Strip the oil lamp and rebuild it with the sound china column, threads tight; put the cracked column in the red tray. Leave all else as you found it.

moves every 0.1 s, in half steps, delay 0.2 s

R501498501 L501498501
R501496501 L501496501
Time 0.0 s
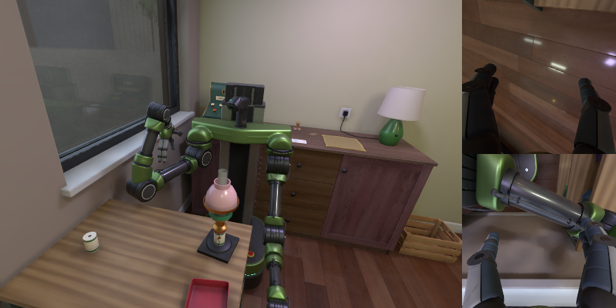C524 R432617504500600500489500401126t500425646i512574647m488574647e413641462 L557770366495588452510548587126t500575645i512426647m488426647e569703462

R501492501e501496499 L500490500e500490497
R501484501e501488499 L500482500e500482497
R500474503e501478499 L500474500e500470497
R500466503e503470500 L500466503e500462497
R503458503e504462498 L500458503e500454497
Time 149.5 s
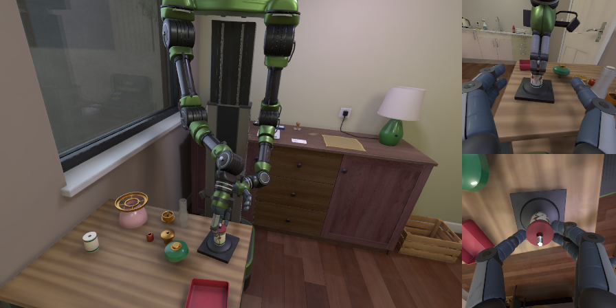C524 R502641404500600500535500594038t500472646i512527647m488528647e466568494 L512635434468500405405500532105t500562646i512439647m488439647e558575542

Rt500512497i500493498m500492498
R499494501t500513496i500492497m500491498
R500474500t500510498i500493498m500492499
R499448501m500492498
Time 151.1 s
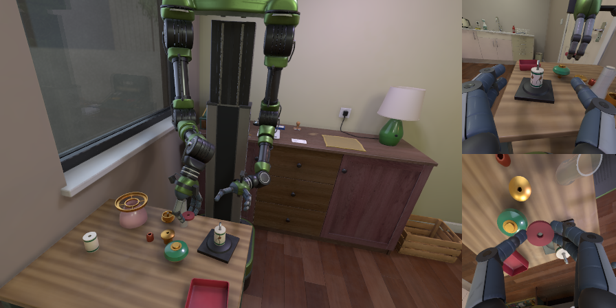C524 R468632406500600500557500582035t500474645i512526647m488527647e452573503 L512635434468500405405500532105t500562646i512439647m488439647e558575542

R446562505
R473562503499506501500
R493550502
R500538503
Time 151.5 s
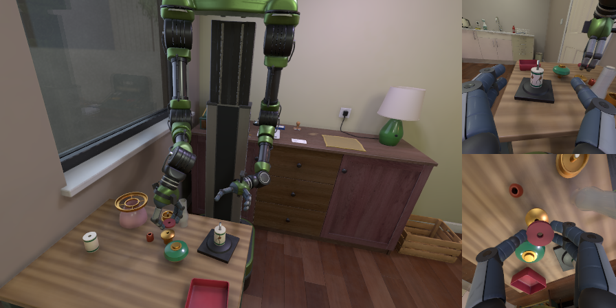C524 R455641407501600501564499577035t500474645i512526647m488527647e450574504 L512635434468500405405500532105t500562646i512439647m488439647e558575542

R501520501
hold
hold
hold
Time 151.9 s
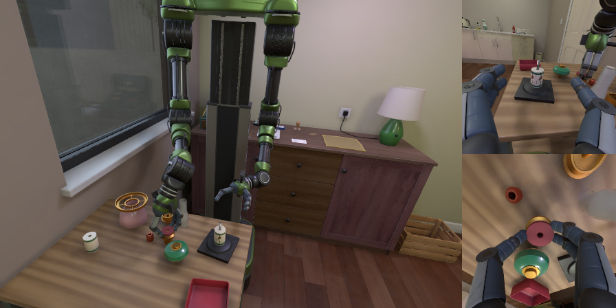C524 R454649407500600500565500576035t500474645i512526647m488527647e450573503 L512635434468500405405500532105t500562646i512439647m488439647e558575542

R500498503t500509498i500492498m500492498
Rt500503499i500497499m500497499
Rt500499500i500501500m500501500
Rt500498500i500502500m500502500
Rt500497500i500503500m500503500
Rt500496500i500504500m500504500
Rt500488500i500512500m500512500
Rt500486500i500514500m500513500
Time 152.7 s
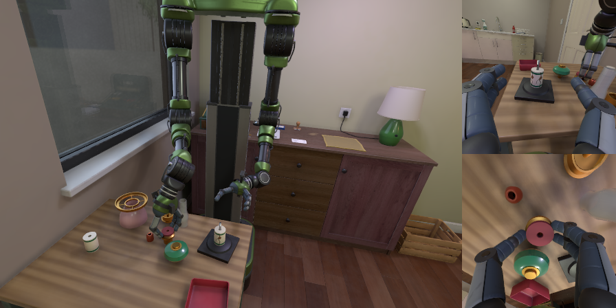C524 R454649407500600500565500576040t500471645i512528647m488529647e450573503 L512635434468500405405500532105t500562646i512439647m488439647e558575542

hold
hold
hold
hold
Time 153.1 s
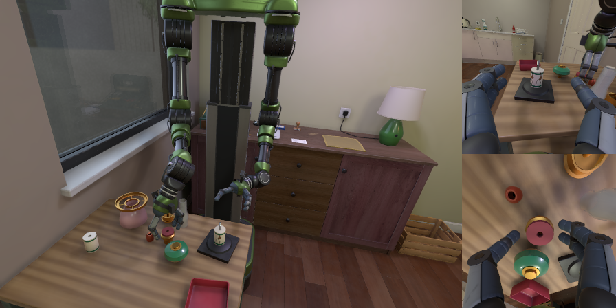C524 R454649407500600500565500576066t500458645i512541647m488542647e450573503 L512635434468500405405500532105t500562646i512439647m488439647e558575542

R499494501
R499472501
R504446501499498499500
R527424500495494493500
R555420502492488488500
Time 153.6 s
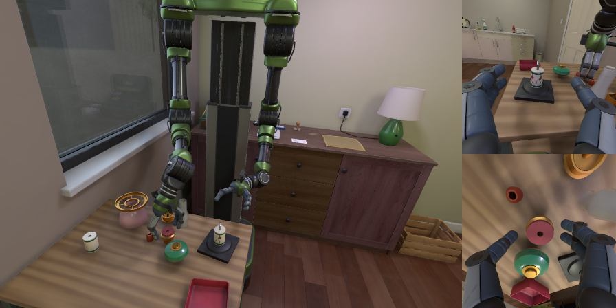C524 R454647406500600500565500576069t500457645i512542647m488543647e449574504 L512635434468500405405500532105t500562646i512439647m488439647e558575542

R585436499489482479500
R605458498487478475500
R617474496485476472500
R620478496483474471500
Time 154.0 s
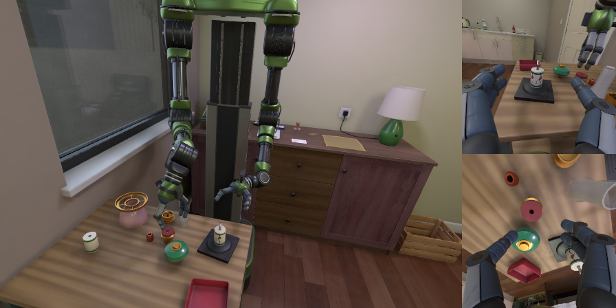C524 R463635406507600496560499580069t500457645i512543647m488543647e450575507 L512635434468500405405500532105t500562646i512439647m488439647e558575542

R619480497483474471500
R615482499483476471500
R600484499486480474500
R579488499489484479500
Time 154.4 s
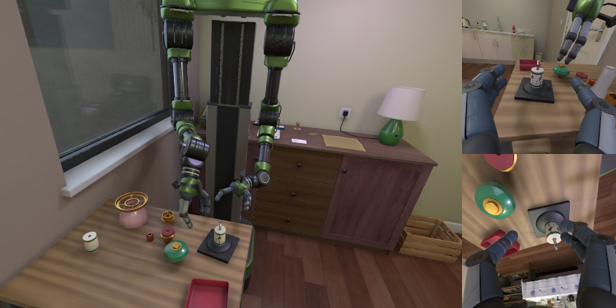C524 R485631405525596489546498589069t500457645i512543647m488543647e452575509 L512635434468500405405500532105t500562646i512439647m488439647e558575542

R550492499492488488500
hold
hold
R499498501
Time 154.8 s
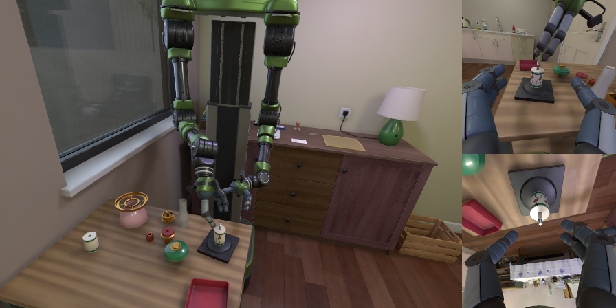C524 R501628404538591485536500593069t500457645i512543647m488543647e453575509 L512635434468500405405500532105t500562646i512439647m488439647e558575542

hold
R499500501t500505500i500496500m500496500
R499516501i500495500m500495500
R500532503t500505500m500495500
R500546503t500505500i500495500m500495500
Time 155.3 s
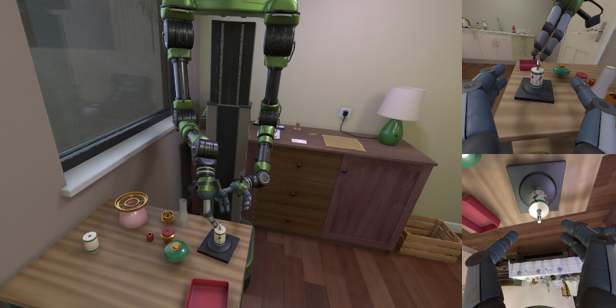C524 R501628404539591485535500594066t500458645i512541647m488541647e453575509 L512635434468500405405500532105t500562646i512439647m488439647e558575542

R500550503t500505500i500495500m500495500
R499552501t500505500i500495500m500495500
R499552501t500505500i500495500m500495500
R499548501t500505500i500495500m500495500
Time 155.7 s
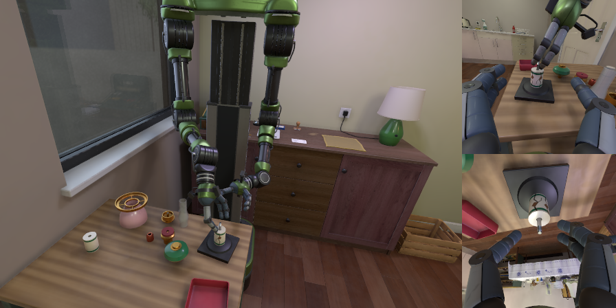C524 R501637404539591485535500594054t500464645i512535647m488536647e454575508 L512635434468500405405500532105t500562646i512439647m488439647e558575542

R499540501t500505500i500495500m500495500
R499526501t500505500i500495500m500495500
Rt500505500i500495500m500495500
Rt500505500i500495500m500495500
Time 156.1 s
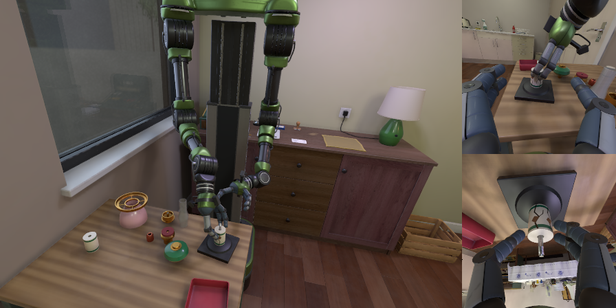C524 R501645404539591485535500594043t500470645i512530647m488530647e454574507 L512635434468500405405500532105t500562646i512439647m488439647e558575542

Rt500504500i500495500m500495500
Rt500504500i500495500m500495500
Rt500502499i500498499m500498499
Rt500507498i500495498m500495498
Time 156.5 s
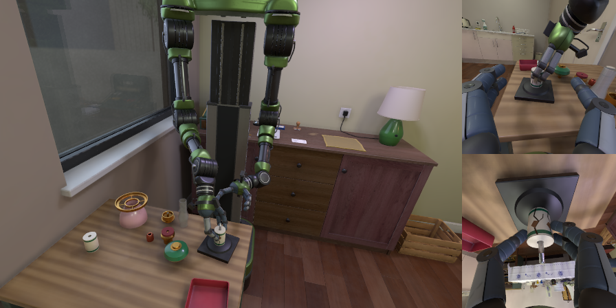C524 R501646404539591485535500594033t500475645i512525647m488526647e454574507 L512635434468500405405500532105t500562646i512439647m488439647e558575542

Rt500512496i500491497m500491497
Rt500513496i500490497m500490497
hold
R500498503
hold
R503498503
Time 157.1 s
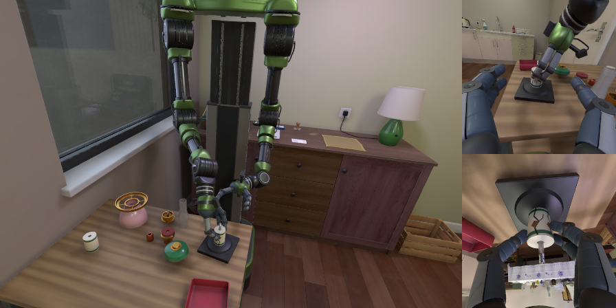C524 R501646404539591485535500594032t500476645i512525646m488525646e454574507 L512635434468500405405500532105t500562646i512439647m488439647e558575542

hold
hold
R499496501500500497500
hold
R500498503
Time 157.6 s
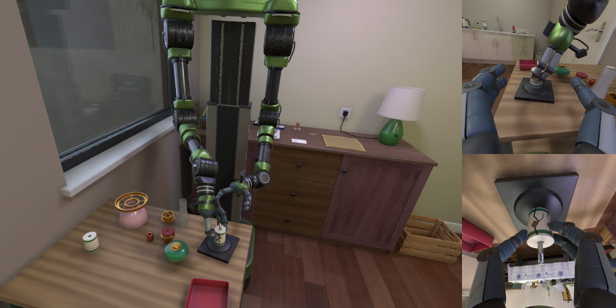C524 R501646404539591485535500594032t500476645i512525646m488525646e454574507 L512635434468500405405500532105t500562646i512439647m488439647e558575542

R500484503 L499486501
R500460503 L499466501
R500426503 L499442501
R500398503 L500424503
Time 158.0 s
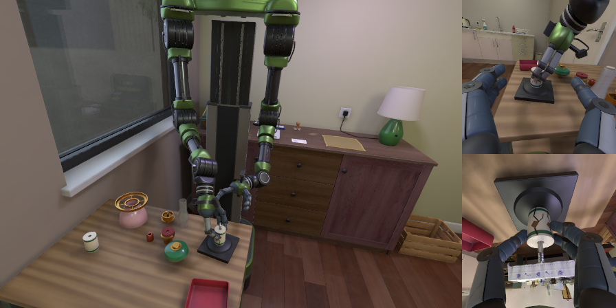C524 R501645404540590485535500594032t500476645i512525646m488525646e454575508 L512634434468500405405500532105t500562646i512439647m488439647e558574544

R501380501 L500412503
R500374500 L500406503
R498380487500502500500 L499406501
R495390463501504501500 L499410501
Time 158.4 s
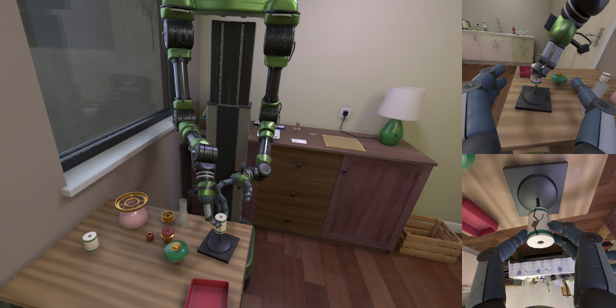C524 R501627404540590485535500594032t500476645i512525646m488525646e453575509 L512620434468501405405500532105t500562646i512439647m488439647e560571552

R491410432501506501500 L499418501
R488436406500506500500 L501432501
R486458390500508500500 L501452501
R484466383500508500500
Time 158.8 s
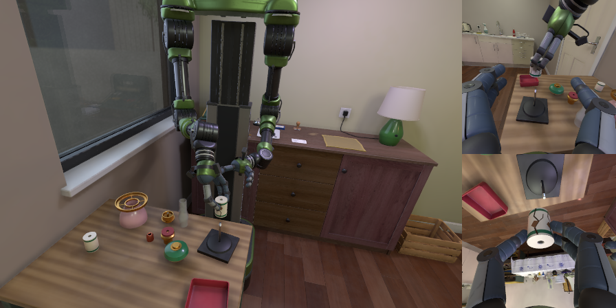C524 R501609398539591484537500593032t500476645i512525646m488525646e455573503 L512606434468501405405500532105t500562646i512439647m488439647e561568558

R484466380500510500500 L499490501
R486466382500510500500
R486472385500510500500
R486482387500510500500
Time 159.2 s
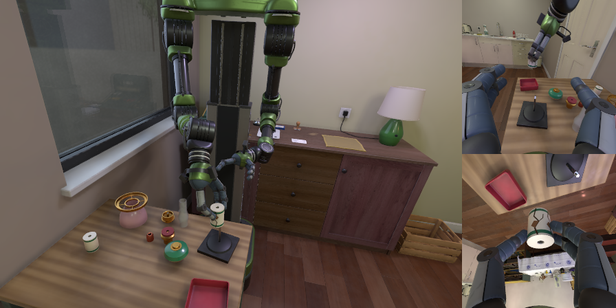C524 R498603377539591483542499591032t500476645i512525646m488525646e459564484 L512600434468501405405500532105t500562646i512439647m488439647e561567560

R487506407500508500500
R490534440
R494544473
R497528494497502500500
